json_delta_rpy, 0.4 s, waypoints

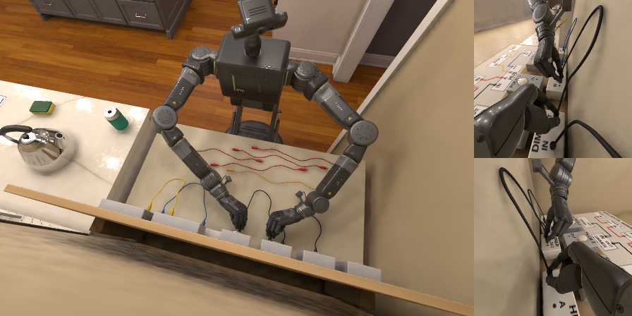R 665 89 44, 77 27 -59, 1 91 42, 1, tips 13 35 124, 16 58 126, 6 44 69, -10 41 61, -21 40 55. L 666 220 46, 79 -24 -56, -3 90 -43, 0, tips 13 -36 125, 15 -59 126, 6 -44 69, -10 -41 61, -22 -41 55. Base. Camera 783 148 1013, -39 -13 -91, -24 97 -4

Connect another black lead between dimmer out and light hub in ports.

{"right": {"position": {"x": 10.3, "y": -0.8, "z": 0.6}, "rotation": {"roll": 0.1, "pitch": -0.9, "yaw": -3.2}, "grip": 0.00, "thumb": {"thumb_x": 2.0, "thumb_y": 10.0, "thumb_z": -2.0}, "index": {"index_x": 1.0, "index_y": -8.0, "index_z": -2.0}, "middle": {"middle_x": 0.0, "middle_y": 0.0, "middle_z": -2.0}, "ring": {"ring_x": -1.0, "ring_y": 1.0, "ring_z": -2.0}, "little": {"little_x": 0.3, "little_y": 0.0, "little_z": -0.2}}, "left": {"position": {"x": 8.3, "y": 3.3, "z": -1.5}, "rotation": {"roll": 0.2, "pitch": 1.1, "yaw": -1.5}, "thumb": {"thumb_x": -1.0, "thumb_y": -8.0, "thumb_z": -3.0}, "index": {"index_x": 2.0, "index_y": 9.1, "index_z": -3.0}, "middle": {"middle_x": 0.0, "middle_y": 0.0, "middle_z": -2.0}, "ring": {"ring_x": 0.0, "ring_y": -1.0, "ring_z": -2.2}, "little": {"little_x": 1.1, "little_y": 0.0, "little_z": -2.2}}, "base": {"forward": -0.1, "left": 0.3, "turn_left": 0.0}}
